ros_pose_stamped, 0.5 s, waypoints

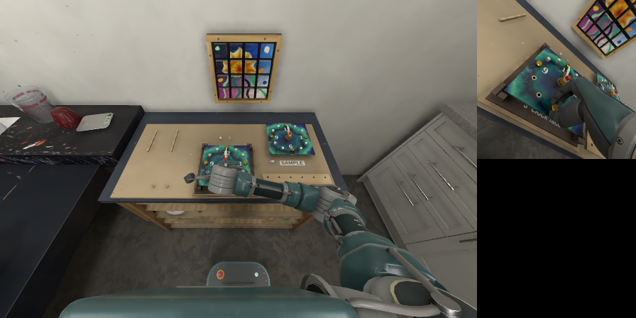R 443 57 872, 0 0 -100, 100 0 0, 9, tips 15 34 124, 24 59 124, 6 59 125, -10 43 56, -22 42 51. Base. Head 0 54. Camera 126 -2 1454, 59 0 -81, 0 -100 0
pose: {position: {x: 0.4430, y: 0.0565, z: 0.8724}, orientation: {x: 0.707, y: 0.707, z: 0.001, w: 0.001}}
gripper: {position: 0.0095}
thumb: {thumb_x: 0.0145, thumb_y: 0.0345, thumb_z: 0.1239}
index: {index_x: 0.0236, index_y: 0.0585, index_z: 0.1245}
middle: {middle_x: 0.0058, middle_y: 0.0593, middle_z: 0.1252}
ring: {ring_x: -0.0099, ring_y: 0.0427, ring_z: 0.0557}
little: {little_x: -0.0221, little_y: 0.0421, little_z: 0.0511}
base: {forward: 0.0000, left: 0.0000, turn_left: 0.000}
head: {pan: -0.001, tilt: 0.941}

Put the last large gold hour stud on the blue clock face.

pose: {position: {x: 0.4429, y: 0.0566, z: 0.8711}, orientation: {x: 0.707, y: 0.707, z: 0.001, w: 0.001}}
gripper: {position: 0.0142}
thumb: {thumb_x: 0.0149, thumb_y: 0.0316, thumb_z: 0.1238}
index: {index_x: 0.0236, index_y: 0.0611, index_z: 0.1247}
middle: {middle_x: 0.0058, middle_y: 0.0612, middle_z: 0.1254}
ring: {ring_x: -0.0101, ring_y: 0.0421, ring_z: 0.0562}
little: {little_x: -0.0218, little_y: 0.0422, little_z: 0.0512}
base: {forward: 0.0001, left: 0.0001, turn_left: 0.000}
